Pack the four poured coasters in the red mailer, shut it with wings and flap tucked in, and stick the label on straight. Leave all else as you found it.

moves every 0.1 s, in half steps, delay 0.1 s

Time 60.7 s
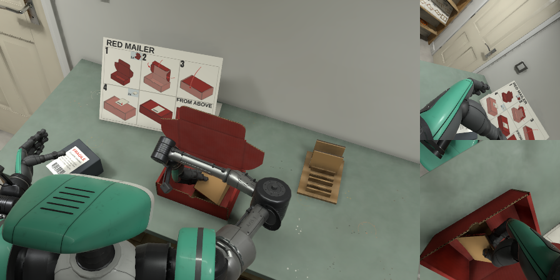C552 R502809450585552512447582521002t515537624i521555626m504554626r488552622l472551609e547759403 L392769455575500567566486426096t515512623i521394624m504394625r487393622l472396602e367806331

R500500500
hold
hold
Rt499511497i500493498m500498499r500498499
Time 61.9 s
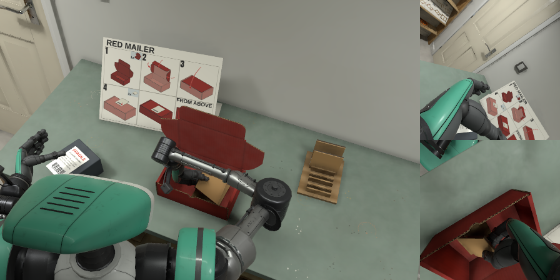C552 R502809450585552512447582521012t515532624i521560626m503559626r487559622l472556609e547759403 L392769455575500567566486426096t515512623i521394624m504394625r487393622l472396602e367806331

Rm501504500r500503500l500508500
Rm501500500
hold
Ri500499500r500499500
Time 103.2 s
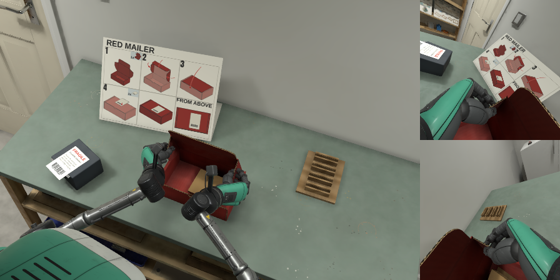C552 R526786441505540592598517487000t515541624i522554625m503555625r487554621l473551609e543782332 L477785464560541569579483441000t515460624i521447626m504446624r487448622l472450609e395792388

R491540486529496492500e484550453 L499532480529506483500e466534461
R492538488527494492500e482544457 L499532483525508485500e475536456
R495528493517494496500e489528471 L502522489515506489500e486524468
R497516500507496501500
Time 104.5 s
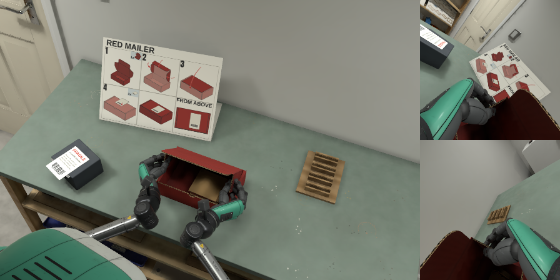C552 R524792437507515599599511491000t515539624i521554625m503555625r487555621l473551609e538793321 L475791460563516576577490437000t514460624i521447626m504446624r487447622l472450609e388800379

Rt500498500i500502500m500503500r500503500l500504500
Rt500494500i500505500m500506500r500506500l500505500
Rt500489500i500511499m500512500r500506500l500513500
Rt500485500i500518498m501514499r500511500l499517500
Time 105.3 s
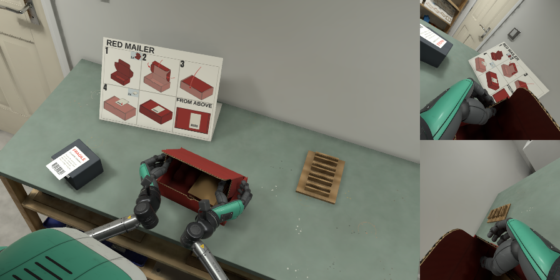C552 R524793437505516599599512493053t515514625i521584624m504582625r487581621l472580610e538794321 L476791460565516575576489436000t514460625i521448625m504447624r487448622l472450609e388800379

Rr500510500
Rm500504500l500505498
hold
hold
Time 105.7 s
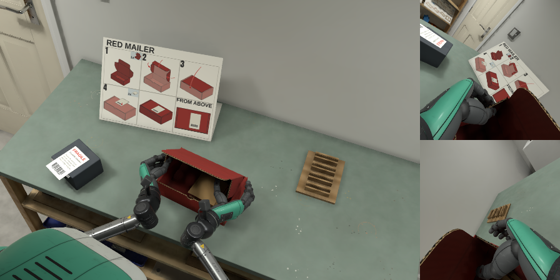C552 R524793437505516599599512493077t515501625i521593625m504593625r488594621l472594607e538794321 L476791460565516574576489436000t514460625i521448625m504447624r487448622l472450609e388800379

R501500499l501499501e496506496
Re491510492
R501500499l500499501
R503498500l500501500e490510493
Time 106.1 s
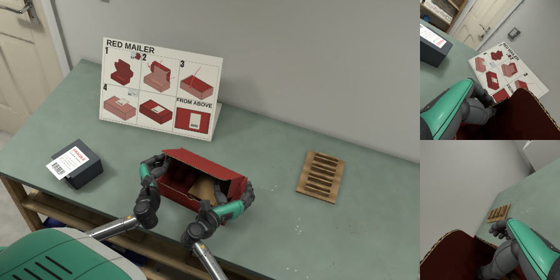C552 R524793437505516599599512493078t515500625i521593625m504593625r488594621l473594607e537795320 L476791460565516574576489436000t514460625i521448625m504447624r487448622l472450609e388800379

Re488514492
R500500497e487514491
R498498490e491512486
R498498479e492514479
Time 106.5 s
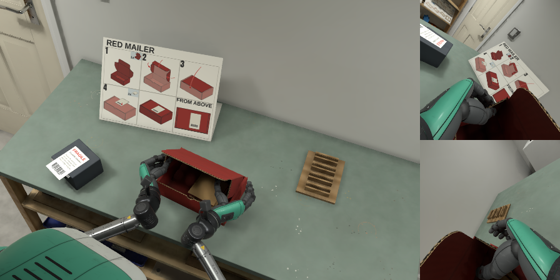C552 R525792437505516599599512493078t515500625i521593625m504593625r488594621l473595607e535797319 L476791460565516574576489436000t514460625i521448625m504447624r487448622l472450609e388800379

R493500461e485524460
R492500441499498499500e480532441
R497494429
R505488432497494497500
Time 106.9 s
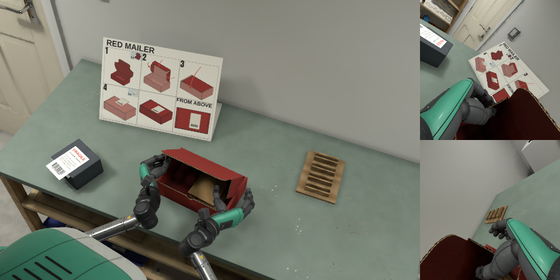C552 R524792427504517598599511494078t515500625i521593625m504593625r488594621l473595607e533803307 L476791460565516574576489436000t514460625i521449625m504447624r487448622l472450609e388800379

R508470459491486495500
R504456484484478494500 Lt505461478
R499442504480474492500e548462506
R492436515478470491500e549456520
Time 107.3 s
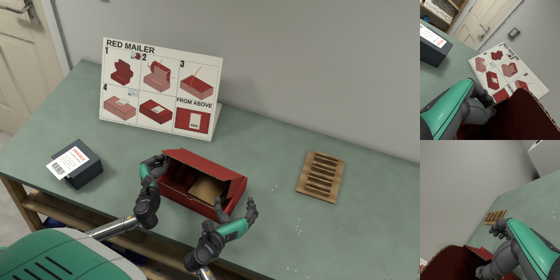C552 R524785419494525597600508505078t515500625i521593625m504593625r488594621l473595607e541797302 L476791460565516574576489436000t514460625i521448625m504447624r487448622l472450609e388800379

R491434519477468490500e545454528
R491436519477468490500e540454531
R492434517477468490500e536452535
R491436519477468490500e532452540
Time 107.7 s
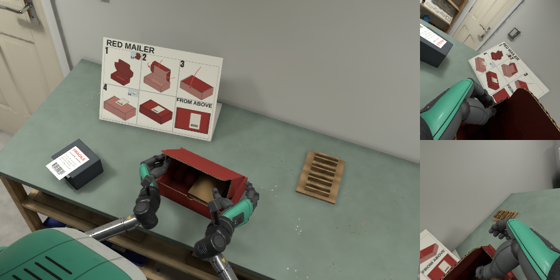C552 R521773422475541588596502526078t515500625i521593625m504593625r488594621l473595607e550788309 L476791460565516574576489436000t514460625i521448625m504447624r487448622l472450609e388800379

R486444525478468491500e522454547
R477454534478468491500e511456556
R467468543477468490500e499460564
R460478550477468490500e489462571
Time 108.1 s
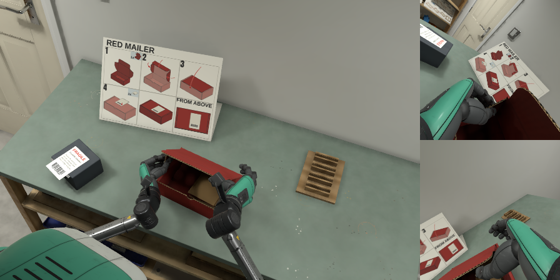C552 R517762428460557572588501548078t515500625i521593625m504593625r488594621l473595607e552778321 L476791460565516574576489436000t514460625i521448625m504447624r487448622l472450609e388800379

R456484554478468491500
R457486556478468491500
R457488556478470491500
R457490553477470490500
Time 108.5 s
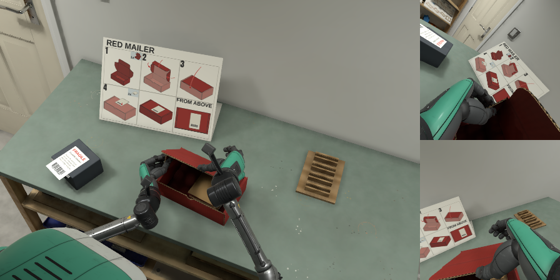C552 R509760437451569554576504565078t515500625i521593625m504593625r488594621l473595607e549773332 L476791460565516574576489436000t514460625i521448625m504447624r487448622l472450609e388800379

R461498546477470490500
R465506538478468491500
R469514534478468491500
R470516530478470491500
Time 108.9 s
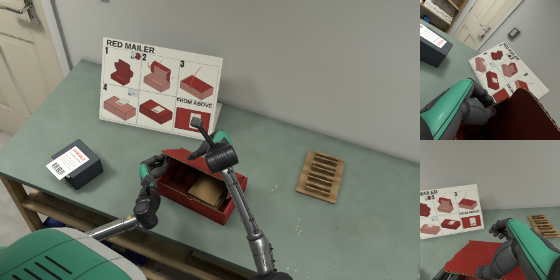C552 R500760446447579529560511579078t515500625i521593625m504593625r488594621l473595607e542764345 L476791460565516574576489436000t514460625i521448625m504447624r487448622l472450609e388800379

R470516530480470490500
R472516528480472490500
R478514521484478491500e467460530
R485508513490486493500e481468518
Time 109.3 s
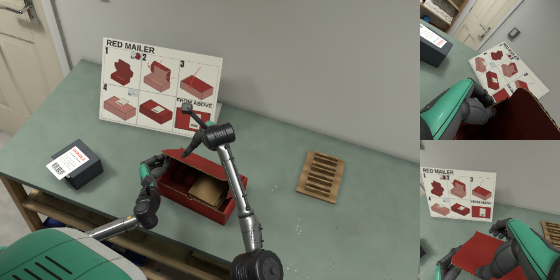C552 R494763451449586504542521588078t515500625i521593625m504593625r488594621l473595607e533756355 L476791460565516574576489436000t514460625i521448625m504447624r487448622l472450609e388800379

R493504507e492482509
R497502503500498500500 Lt506461479i498520490r502509495
hold
R500500500500500500500
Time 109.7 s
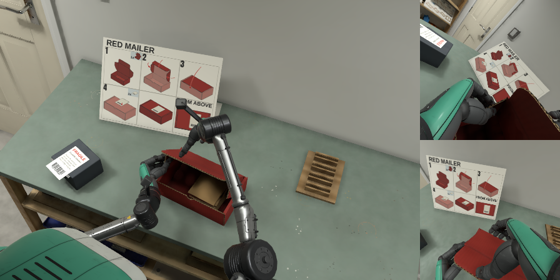C552 R492765452451587496536524590078t515500625i521593625m504593625r488594621l473595607e530751357 L476792460565516574576489436000t515460625i522449625m504447624r487448621l472450609e388800379

Lt505461478r501507496
R500498500
R501498499500506500500
R503500497500514500500
R503514494500516500500
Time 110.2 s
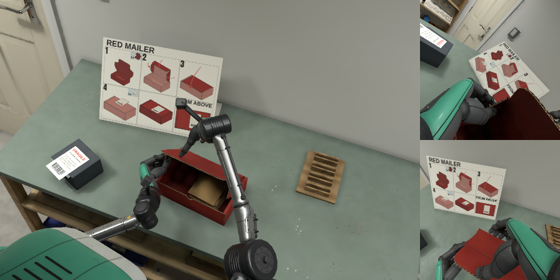C552 R492765452451587498539524589078t515500625i521593625m504593625r488594621l473595607e531752357 L476792460565516574576489436000t515460625i522449625m504447624r487447621l472450609e388800379

R500526492500514500500
R497538486
R489542479500504500500
R488548478504502498500
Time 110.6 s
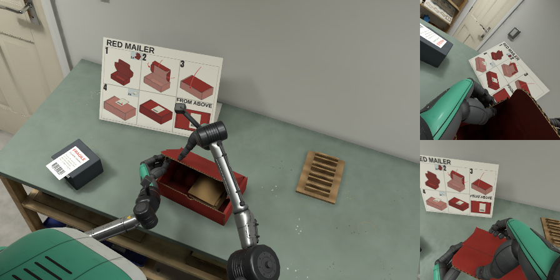C552 R492769451451587502546524586078t515500625i521593625m504593625r488594621l473595607e533755355 L476792460565516574576489436000t515460625i522449625m504447624r487447621l472450609e388800379

R489548479508500494500
R492540485512498492500t498501500
R494530492514498491500t497502500
R497518494t496502500
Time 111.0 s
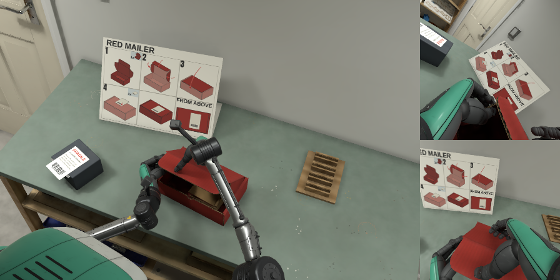C552 R490778447454588508547517587080t517499624i521593625m504593625r488594621l473595607e537764350 L476792460565516574576489436000t514460625i522449625m504447624r487446621l472450609e388800379

R497510497
R499504499501500499500t496502500 L500496500
Rt495502500
hold
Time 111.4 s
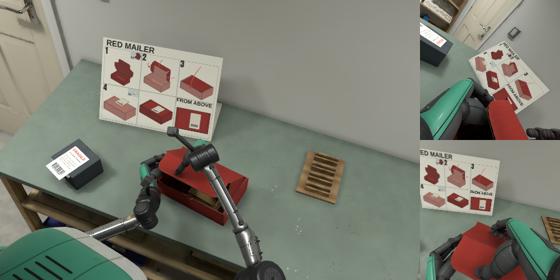C552 R489779447455589510547514587078t517500624i521593625m504593625r488594621l473595607e537764349 L476792460565516574576489436000t514460625i522449625m504447624r487446621l472450609e388800379

Lt503479492i498510496m500504498r501504498
Lt500499500i500501500m500501500r500501500e504506493
Rt495501500 Lt500501500i500499500m500499500r500499500l500499500
Lt501501500i501498500m500498500r500499500l500498500
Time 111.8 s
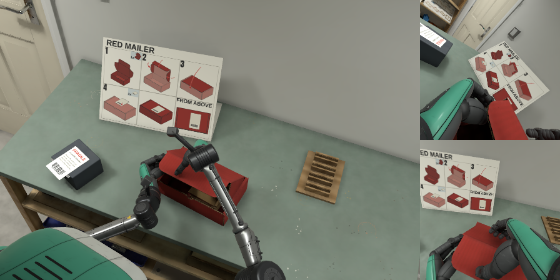C552 R489779447455589510547514587077t515501625i521593625m504593625r488594621l473595607e537765349 L476792460565516574576489436000t513462625i522448626m504446624r487445622l472450609e388801378

Lt501501499i500498499m500498499r500498499l500497500
L500500500t501502499i500497500m500497500r500497500
Lt501508499i500491500m500491501r500492500l500488500
Lt501510499i499488500m500488501r500490500l501483500
